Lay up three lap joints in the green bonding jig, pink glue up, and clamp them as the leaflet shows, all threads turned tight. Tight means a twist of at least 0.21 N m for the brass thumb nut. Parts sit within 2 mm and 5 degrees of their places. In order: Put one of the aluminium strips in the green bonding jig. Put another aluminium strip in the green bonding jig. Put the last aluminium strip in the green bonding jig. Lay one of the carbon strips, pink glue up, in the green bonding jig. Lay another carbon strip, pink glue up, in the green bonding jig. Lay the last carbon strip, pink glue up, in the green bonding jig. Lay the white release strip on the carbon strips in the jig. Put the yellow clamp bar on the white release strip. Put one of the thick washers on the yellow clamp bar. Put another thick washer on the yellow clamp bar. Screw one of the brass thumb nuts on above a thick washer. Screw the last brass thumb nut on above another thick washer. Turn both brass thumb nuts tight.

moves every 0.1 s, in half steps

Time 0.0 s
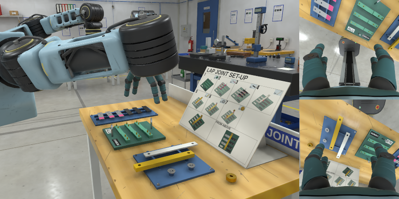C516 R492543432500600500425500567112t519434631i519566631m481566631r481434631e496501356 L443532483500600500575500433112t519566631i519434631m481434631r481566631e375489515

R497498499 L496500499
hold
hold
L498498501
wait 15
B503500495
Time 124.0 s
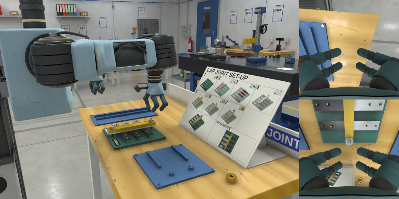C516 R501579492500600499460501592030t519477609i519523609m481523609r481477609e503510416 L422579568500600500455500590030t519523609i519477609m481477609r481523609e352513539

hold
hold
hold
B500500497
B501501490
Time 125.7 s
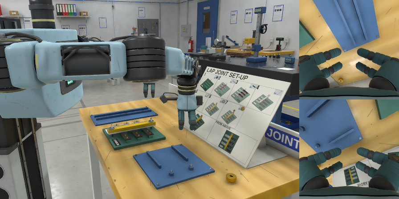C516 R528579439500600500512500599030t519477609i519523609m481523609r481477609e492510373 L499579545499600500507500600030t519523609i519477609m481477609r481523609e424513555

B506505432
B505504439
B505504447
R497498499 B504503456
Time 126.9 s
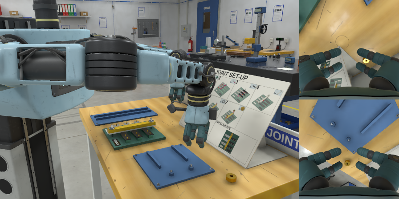C516 R531579411500600500537500593030t519477609i519523609m481523609r481477609e479510356 L529579521500600500532500595030t519523609i519477609m481477609r481523609e459513549

R497476499500484500500 L497466499
R497470499500454500500t500501500i500499500m500499500r500501500 L497434499t500502501i500498501
R499474498500420500500t500502498i500496498m500497498r500503498 L496406499
R501480497500390500500t500501500i500499500m500499500r500501500e501496504 L495378504r500501500e503496501
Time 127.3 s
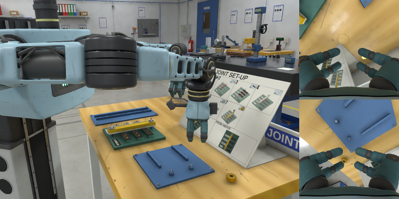C516 R531575411500600500521500598023t519480609i519520609m481519609r481480609e479509355 L529571521500600500532500595035t519525610i519475610m481475610r481525610e458513550

R506486498500376500500t500502500i500497499m500497499r500503499e502498508 L494368514500502500500e510500497
R508492499500368500500t500503499i500496498m500495498r500505498e502502512 L502394547e506496500
R511498501500366500500t500505498i500494497m500494497r500506497e502506514 L518432578500504500500e511498496
R509508501500366500500t500500501i500501501m500501501r500499501e502512514 L557468587
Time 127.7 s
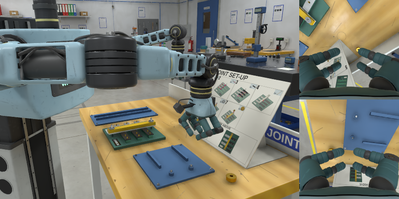C516 R532573411500600500440500580015t519484608i519515607m481514607r481485607e479509357 L530550527500600500533500594035t519525610i519475610m481475610r481526610e458513549

R506514500500366500500e501512510 L593490573
R504518499500374500500e501512508 L608516535
R503518497500386500500t500499500 L599542500
R499524496500422500500 L563582486
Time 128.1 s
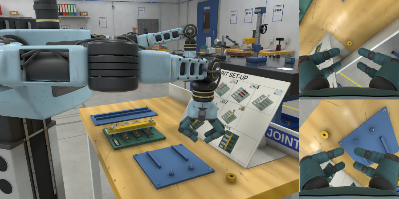C516 R534576411500600500401500514019t519483609i519517609m481517609r481483609e479511358 L547552536499600499534501594035t519525610i519475610m481475610r481526610e472509545

R497528499499456498500 L528616489
R496522499 L505640496501500497500
L497646499
R497502499502500499500 L497644499
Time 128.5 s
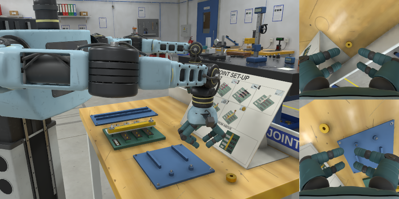C516 R534580411500600500400500495019t519482609i519518609m481517609r481483609e479513358 L551574535499600500534500594035t519525610i519475610m481475610r481526610e475511544

L497634499
L497606499
L496574499
L496544499
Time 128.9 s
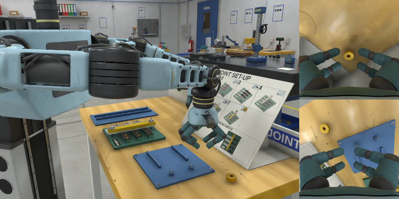C516 R534580411500600500400500495019t519482609i519518609m481517609r481483609e479513358 L551595534499600500534500594035t519525610i519475610m481475610r481526610e479514542

L496522499
hold
hold
hold
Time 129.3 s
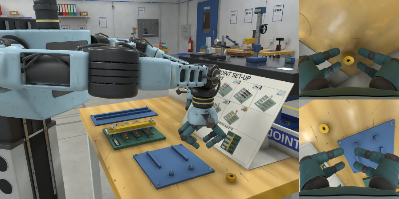C516 R534580411500600500400500495019t519482609i519518609m481517609r481483609e479513358 L551598534500600500534500594035t519525610i519475610m481475610r481526610e479514541

L503498497500484500500t500497499i500504499m500504499r500496499
L507498496500468500500
L510498493500456500500t500497499i500504499m500504499
L512498492500454500500t500495500i500505500m500505500r500495500
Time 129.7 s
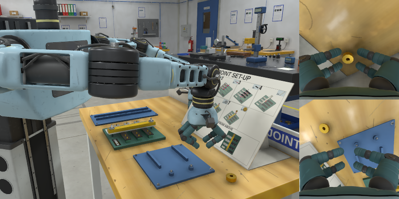C516 R534580411500600500400500495019t519482609i519518609m481517609r481483609e479513358 L552598534500600500519500598029t519523609i519478609m481478609r481522609e481514541

L512500492500454500500t500499499i500501499m500501499r500498499e519496488
L510502493499458498500t500497498i500504498m500504498r500496498
L506506494501470497500t500499499i500501499m500501499r500499499
L503510497502484499500t500497500i500504499m500504499r500496499
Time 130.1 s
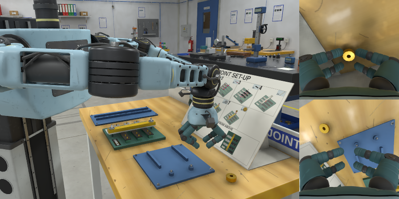C516 R534580411500600500400500495019t519482609i519518609m481517609r481483609e479513358 L554599533500600500494500600022t519519608i519481608m481481608r481519608e483514539

L499516498500494500500t500496499i500505498m500505498r500495498
L497520499500498500500t500500501i500500501m500500501r500500501
L497520499t500499500i500502500m500502500r500498500
L497514499t500496501i500503502m500503502r500497502
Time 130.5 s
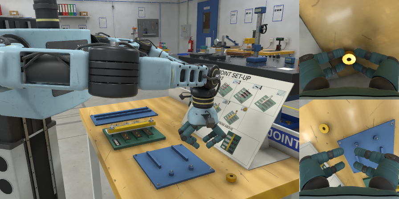C516 R534580411500600500400500495019t519482609i519518609m481517609r481483609e479513358 L554602533500600500491500600018t519517608i519484607m481484607r481516608e485515538

hold
Lt500496501i500504501m500504501r500496501
Lt500495500i500504500m500504500r500495500
L497498499t500495500i500505500m500505500r500495500
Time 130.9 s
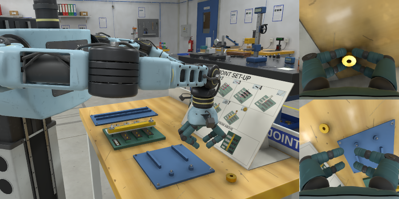C516 R534580411500600500400500495019t519482609i519518609m481517609r481483609e479513358 L554603533500600500491500600009t519513609i519487609m481487609r481513609e485515538

Lt500500499i500501500m500501500r500499500
Lt500500499i500502498m500502498r500498498
Lt500498498i500504496m500504496r500496496
Lt500496497i500506495m500506495r500494495
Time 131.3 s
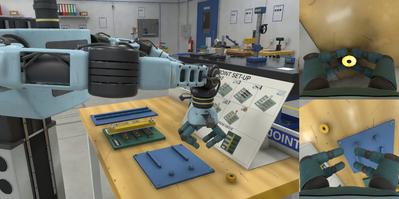C516 R534580411500600500400500495019t519482609i519518609m481517609r481483609e479513358 L555603533500600500491500600006t519511609i519489608m481489608r481511609e485515538

L497498499i500505497m500505497
L496496499t500497498i500505497m500505497
L494484502
L488468510t500497499r500495498
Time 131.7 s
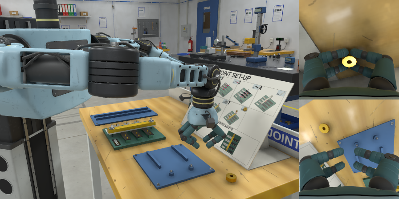C516 R534580411500600500400500495019t519482609i519518609m481517609r481483609e479513358 L554603533500600500491500600003t519510607i519491607m481491607r481509607e484515538

L470450531m500504498
L446436549
L415428550
L392426536500502500500
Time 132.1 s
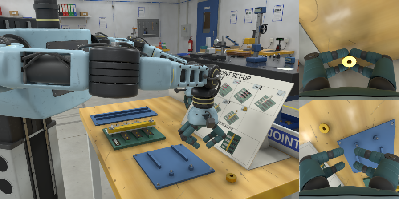C516 R534580411500600500400500495019t519482609i519518609m481517609r481483609e479513358 L549595539500600500491500600002t519509608i519491607m481491607r481508608e473513545

L373436503500504500500
L363448472501506502500e370502527
L360460448499506503500e373504515
L362470437499506503500e377506503
